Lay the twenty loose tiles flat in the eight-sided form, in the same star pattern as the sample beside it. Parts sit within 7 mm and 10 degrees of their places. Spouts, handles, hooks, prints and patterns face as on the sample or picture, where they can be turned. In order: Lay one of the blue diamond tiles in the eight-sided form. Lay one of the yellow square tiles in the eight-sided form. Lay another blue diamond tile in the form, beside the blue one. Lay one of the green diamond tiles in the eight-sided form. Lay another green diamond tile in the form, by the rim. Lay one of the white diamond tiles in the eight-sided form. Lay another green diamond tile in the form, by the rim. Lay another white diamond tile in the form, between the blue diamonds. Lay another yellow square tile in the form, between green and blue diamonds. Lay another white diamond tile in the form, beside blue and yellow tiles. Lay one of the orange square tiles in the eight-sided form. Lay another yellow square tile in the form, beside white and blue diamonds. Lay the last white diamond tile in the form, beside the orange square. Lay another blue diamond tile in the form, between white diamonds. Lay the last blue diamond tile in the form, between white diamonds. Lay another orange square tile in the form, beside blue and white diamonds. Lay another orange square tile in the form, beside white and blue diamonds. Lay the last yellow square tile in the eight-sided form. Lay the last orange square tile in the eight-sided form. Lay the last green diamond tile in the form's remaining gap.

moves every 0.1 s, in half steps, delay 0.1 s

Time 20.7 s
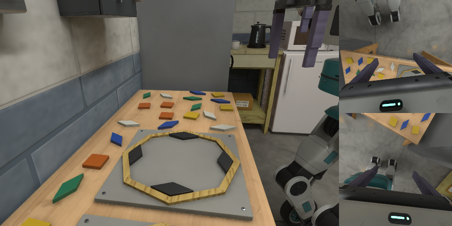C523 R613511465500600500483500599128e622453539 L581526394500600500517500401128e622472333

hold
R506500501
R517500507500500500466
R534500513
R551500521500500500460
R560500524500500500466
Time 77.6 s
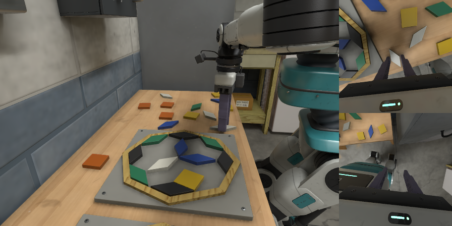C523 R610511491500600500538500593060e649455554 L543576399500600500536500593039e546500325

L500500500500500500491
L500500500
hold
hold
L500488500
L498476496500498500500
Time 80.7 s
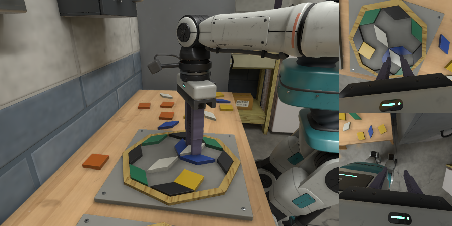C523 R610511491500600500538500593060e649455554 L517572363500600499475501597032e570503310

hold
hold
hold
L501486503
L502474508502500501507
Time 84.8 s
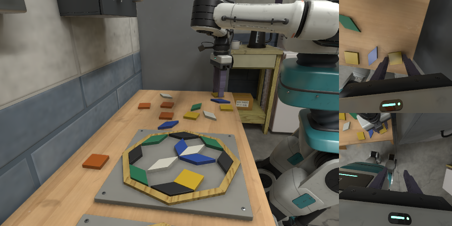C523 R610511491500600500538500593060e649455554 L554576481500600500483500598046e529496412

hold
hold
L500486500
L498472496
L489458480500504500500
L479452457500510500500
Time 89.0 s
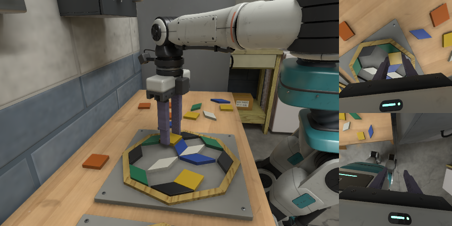C523 R610511491500600500538500593060e649455554 L503572376500600500551500586050e553501319

hold
hold
hold
L500488504e497490505
L499478513500500500497
L498480543500498500500
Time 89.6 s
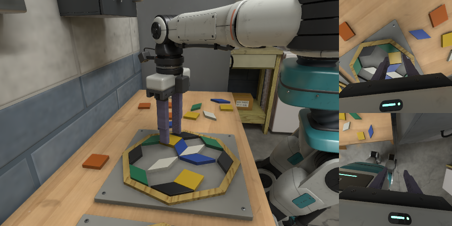C523 R610511491500600500538500593060e649455554 L503570376500600500551500586050e553500320

L495488571
L492492593498498499500
L493496607500496500500e439482568
L492500612e439482580
L491498611502496501500e443488585
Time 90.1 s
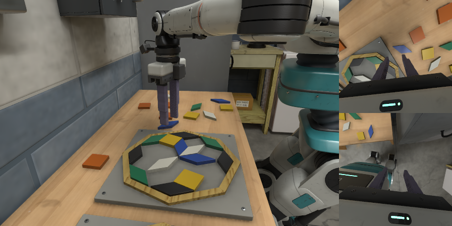C523 R610511491500600500538500593060e649455554 L501568399500600499549501587047e540497332

L492500612503496499500
L492500612502496501497
L493502610500496500500
L492500612502496501500
L492500612502496501500
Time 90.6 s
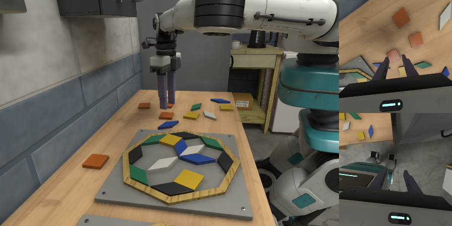C523 R610511491500600500538500593060e649455554 L499568429501600499545500589045e527495357

L492500612502496501500
L492500612502496501500
L491500611
L491502611501496503500
L491504606
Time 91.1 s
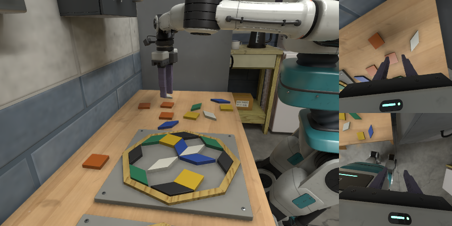C523 R610511491500600500538500593060e649455554 L497568460501600500542500591044e523496386

L492514593502496501500
L493524575502496501500
L493528547
L494522522
L497514505
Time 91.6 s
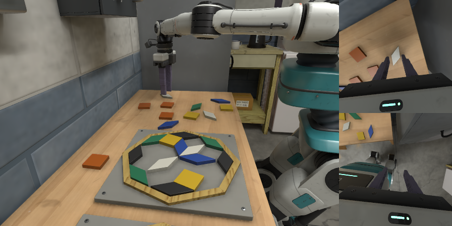C523 R610511491500600500538500593060e649455554 L496573480501600500539500592044e529501412

hold
hold
hold
L498506499500498500500
L498510499500498500495
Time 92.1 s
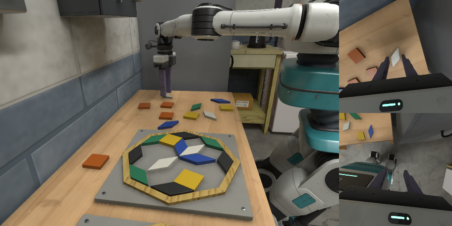C523 R610511491500600500538500593060e649455554 L496574480500600500539500592044e529502413

L500510500
L500506500
hold
hold
L500500500500500500490
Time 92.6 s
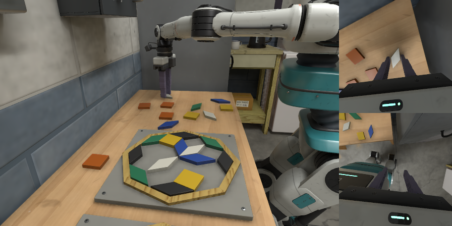C523 R610511491500600500538500593060e649455554 L495576480500600500539500592039e529502413

hold
hold
hold
L500486500
L500472493
L502462469500502500500
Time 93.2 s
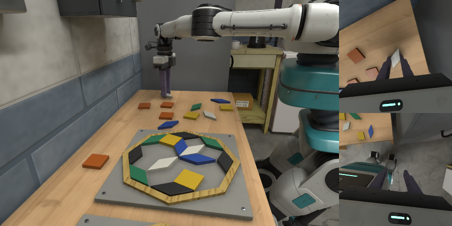C523 R610511491500600500538500593060e649455554 L495574480500600500539500592032e529502413

L503462439
L502472413500502500500
L504484398500504500500
L507494390e485484387
L506498387499504497500
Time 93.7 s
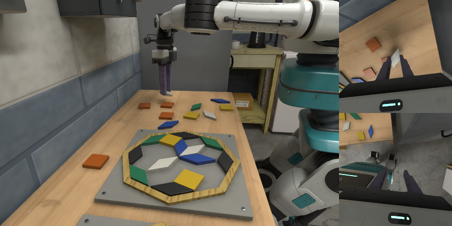C523 R610511491500600500538500593060e649455554 L496567459499600501541500591032e523496392

L506500387499504497500
L505500389498504499500
L505500389498504499500
L505500389498504499500
L505500389498504499500
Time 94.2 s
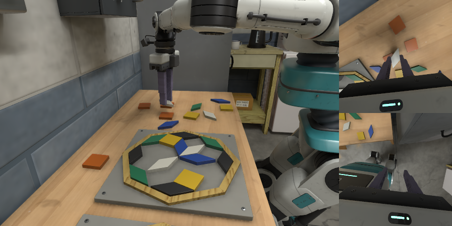C523 R610511491500600500538500593060e649455554 L498567429499600501544500590032e525495362

L505500389
L505500389499504497500
L507500390
L507500390498504499500
L505500389
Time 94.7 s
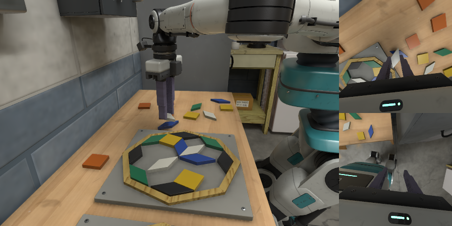C523 R610511491500600500538500593060e649455554 L500567399500600501547499588032e537497336

L505500389498504499500
L506502392
L506506404500504500500
L505508421
L502510445498502499500
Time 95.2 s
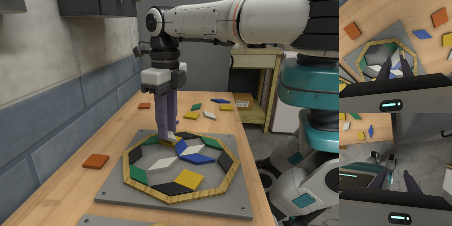C523 R610511491500600500538500593060e649455554 L501568371500600501550499586032e554500319

L500512468
L499508486
hold
hold
hold
L500504500
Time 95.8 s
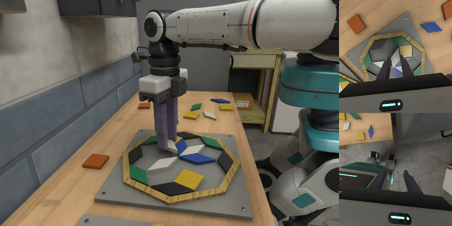C523 R610511491500600500538500593060e649455554 L501569365500600500551500586032e558501316

L500508500
L500510500
L499512502
L501510503
L503504502500500500505
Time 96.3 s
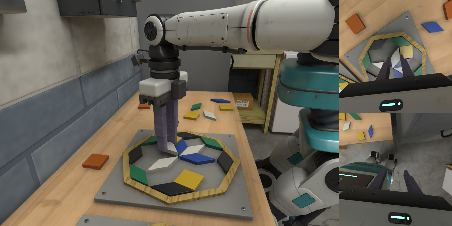C523 R610511491500600500538500593060e649455554 L501572365500600500551500586032e558502316

hold
L500500500
hold
hold
hold
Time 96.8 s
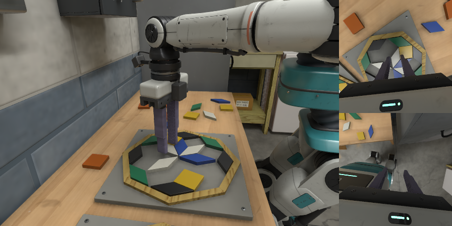C523 R610511491500600500538500593060e649455554 L501572365500600500551500586037e558502316

L501488503
L499478509500500500508
L499476534500494500500
L496480562500490500507e465486528
L495486583500486500500e453480537
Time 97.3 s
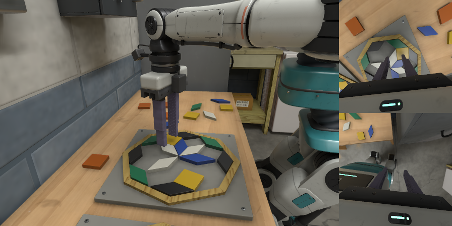C523 R610511491500600500538500593060e649455554 L501568370500600500548500588052e556501317

L495492595500484500508
L495498599500484500500
L494500601500484500500
L495502599500484500500
L495502599502484501500
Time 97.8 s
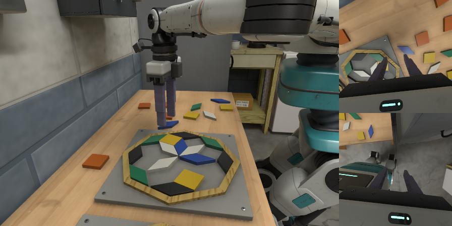C523 R610511491500600500538500593060e649455554 L500567396500600499535500594060e541497331

L495504599502484501500
L494508596502484501500
L495520583502484501500e468496567
L497530563500484500500
L499530537500488500500
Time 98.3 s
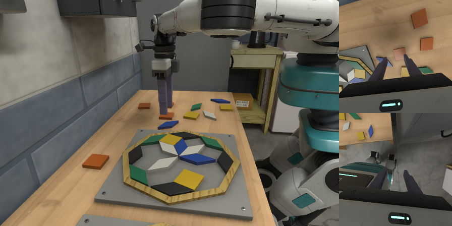C523 R610511491500600500538500593060e649455554 L498570421500600500520500598060e529496351

L500526516502492501500
hold
L500504500
hold
hold
L500506500
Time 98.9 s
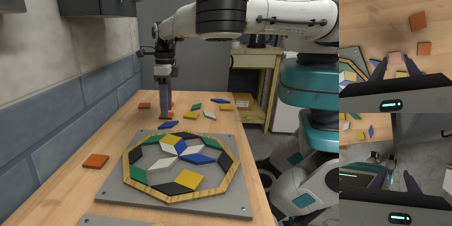C523 R610511491500600500538500593060e649455554 L498574424500600500515500599060e527498355

L500510500500500500494
L500510500
L499506502
hold
hold
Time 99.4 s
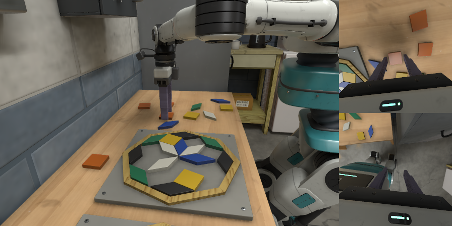C523 R610511491500600500538500593060e649455554 L498576424500600500515500599059e527498355

L498500499500500500490
hold
hold
hold
L501486498
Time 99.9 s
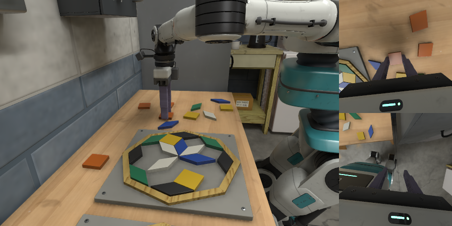C523 R610511491500600500538500593060e649455554 L498576424500600500515500599046e527498355

L503472495
L509458477500496500500
L516454456500490500500
L523460430500488500500
L529474411498488499500
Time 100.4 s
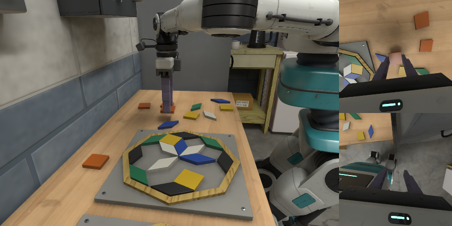C523 R610511491500600500538500593060e649455554 L501567417500600501510500599046e529496350

L534488404498488499500
L535496402500488500500
L533500401498486499500
L533500401498486499500
L535500402499488497500
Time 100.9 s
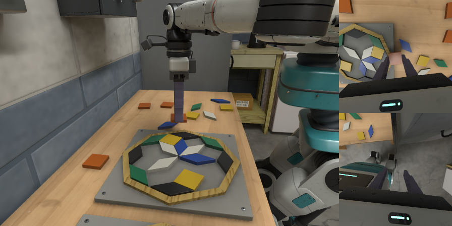C523 R610511491500600500538500593060e649455554 L509565391499600500498500600046e544497327

L536500400499488497500
L535500402498488499500
L533500401498488499500
L533502401500488500500
L534504404498486499500e591526468
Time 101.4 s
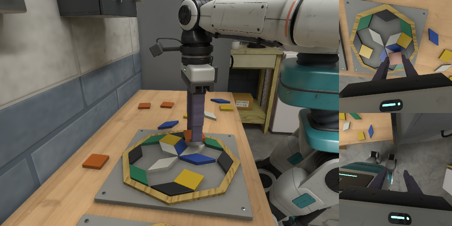C523 R610511491500600500538500593060e649455554 L519565364500600500487500599046e568502310

L529510415498486499500
L523518433498488499500
L515522455498490499500
L507518476
L503512490500498500500
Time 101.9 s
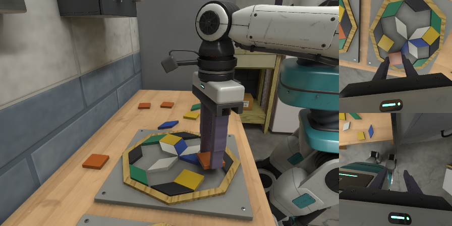C523 R610511491500600500538500593060e649455554 L525569346500600500476500597046e587507305

L501504498500498500500
hold
hold
L499504502
L499506502
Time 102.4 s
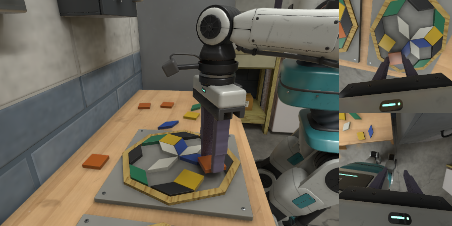C523 R610511491500600500538500593060e649455554 L525570345500600500475500597046e588507304

L500510500
L500510500
L502508501
L501504503500500500505
L502502501
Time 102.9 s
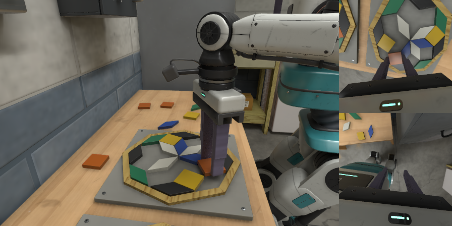C523 R610511491500600500538500593060e649455554 L525572346500600500475500597046e588507304

hold
hold
hold
hold
L501488503
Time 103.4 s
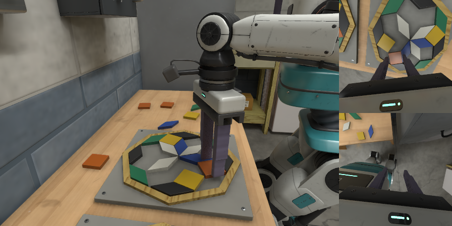C523 R610511491500600500538500593060e649455554 L526572346500600500475500597051e588507304

L503474511500500500503
L511472537500504500500
L521476563500508500500
L526484585500508500500
L530492599500510500506
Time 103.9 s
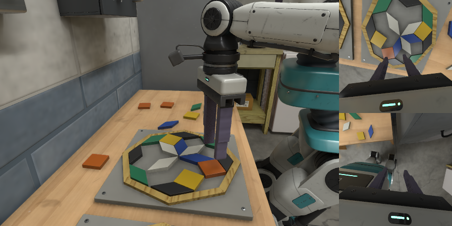C523 R610511491500600500538500593060e649455554 L529566355500600500479500598054e585506305

L531498604500510500500
L533500605501510498500
L533500605501510498500
Re502500501 L533500605503512499500e405476551
L531500604503512499500e404468564
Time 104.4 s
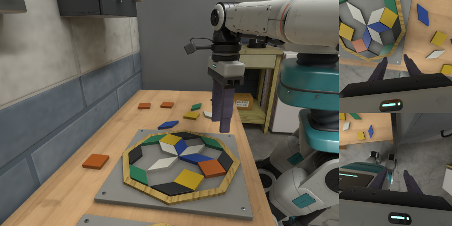C523 R610511491500600500538500593060e649455554 L537566384500600499488501599060e564502312

L531498604502510501500e401468581
L533500605501510498500e402476595
L533500605501510498500e410476605
L531500604503510499500e424476613
L530500606503510499500e435480617
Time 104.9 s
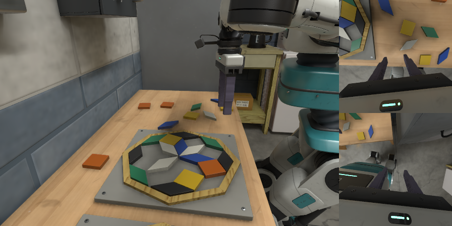C523 R610511491500600500538500593060e649455554 L546566412500600499498501600060e538494336

L531504604503510499500e448486623
L531510602503510499500
L526524585502512501500
L520534565502510501500
L510534538503508499500
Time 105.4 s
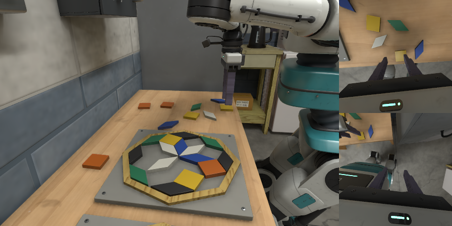C523 R610511491500600500538500593060e649455554 L554569438500600499508501600060e524491368

L504528516503506499500
L501516505
hold
hold
hold
L498506499
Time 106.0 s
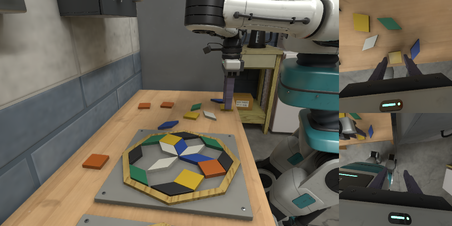C523 R610511491500600500538500593060e649455554 L555574442500600500511500599060e523495375

L500510500500500500494
L500510500
L500506500
hold
hold
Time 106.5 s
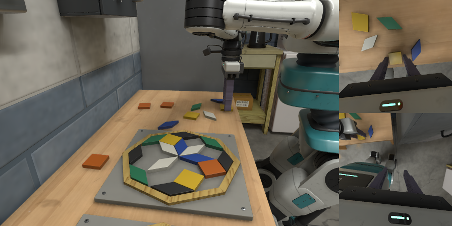C523 R610511491500600500538500593060e649455554 L555576442500600500511500599054e523496375

L500500500500500500490
hold
hold
hold
L500486500
L498472496500502500500
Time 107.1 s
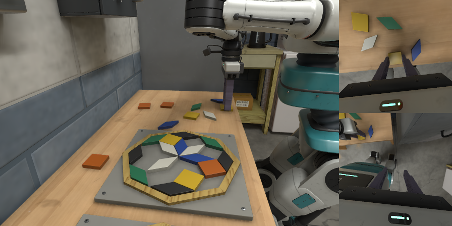C523 R610511491500600500538500593060e649455554 L555576442500600500511500599046e523496375

L491458476500506500500
L484452453500508500500
L475462427500510500500
L469476410498514499500
L467488402498514499500e544500382
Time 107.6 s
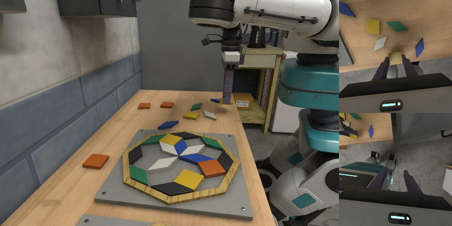C523 R610511491500600500538500593060e649455554 L552566432500600501517499599046e526492362

L467496399498512499500
L467500399499512502500
L465500398499514502500
L465500398498514499500
L467500399498514499500
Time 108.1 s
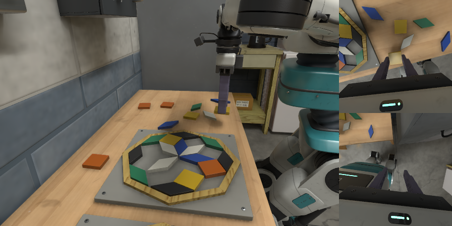C523 R610511491500600500538500593060e649455554 L543565405500600501530499596046e543496329

L467500399497514501500
L465500398497512501500
L464502400499512502500
L465504403499514502500
L470510413497514501500
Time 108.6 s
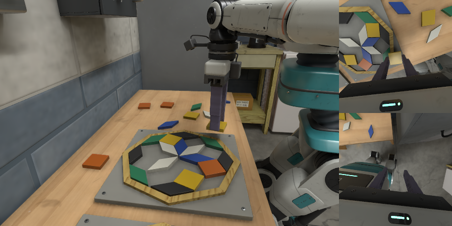C523 R610511491500600500538500593060e649455554 L533565377500600501541499591046e568502310

L477518428497514501500
L485520454500510500500
L491518476500506500500e515508497
L495512492497504501500e500506500
L498504499e497504501
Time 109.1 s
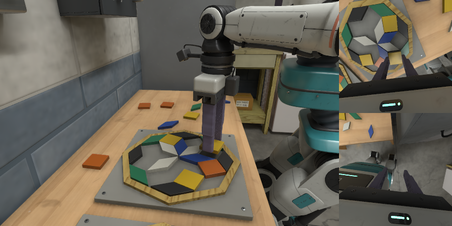C523 R610511491500600500538500593060e649455554 L528569361500600501550499587046e580505306

hold
hold
L500504500
L499508502
L499510502
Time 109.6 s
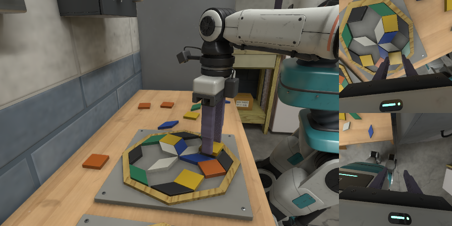C523 R610511491500600500538500593060e649455554 L528570361500600499551501586046e579506306

L500510500
L501508498
L500504500502500501505
hold
L500500500500500500500
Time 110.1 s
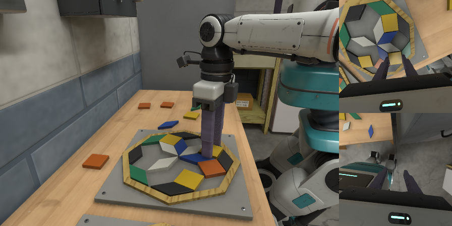C523 R610511491500600500538500593060e649455554 L528572361500600500551500586046e580506306

hold
hold
hold
hold
hold
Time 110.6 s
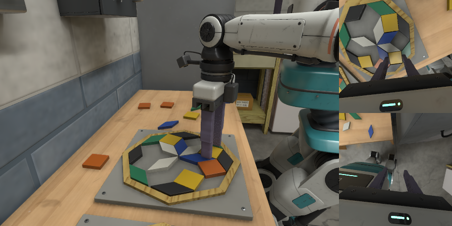C523 R610511491500600500538500593060e649455554 L528572361500600500551500586051e580506306

L501488503
L502476513500500500497
L505476538500502500500
L508480565500506500500
L511486588500508500500
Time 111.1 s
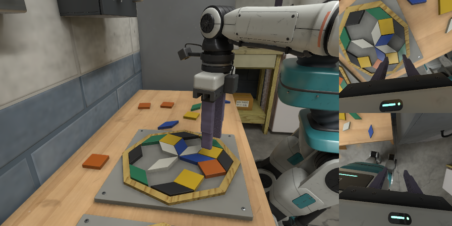C523 R610511491500600500538500593060e649455554 L529568366499600500552500586051e577505307

L514494599501508498500
L515498604501508498500
L514500606501508498500e407470563
L514500606502508501500e409470576
L514500606502508501497
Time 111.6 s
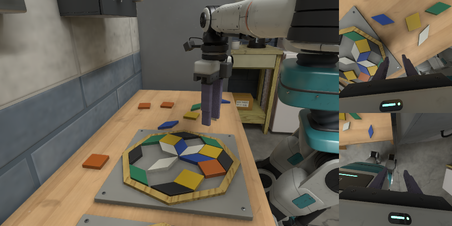C523 R610511491500600500538500593060e649455554 L532567394500600499558501581048e553499319

L517504605503508499500
L513510600503508499500
L511520588502508501500
L509530568500508500500
L504530540503508499500
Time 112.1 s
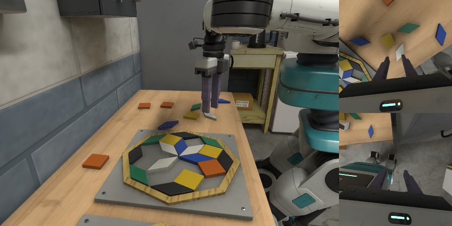C523 R610511491500600500538500593060e649455554 L536570420500600499564501577045e532495344

L502526517
L500514504502502501500
hold
L500500500
hold
hold
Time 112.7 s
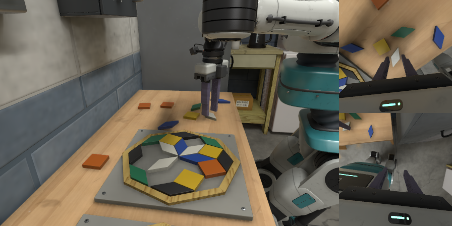C523 R610511491500600500538500593060e649455554 L536574424500600500566500575045e529497350

L500506500
L500510500500500500495
L500510500e499498502
L500506500
hold
L500502500
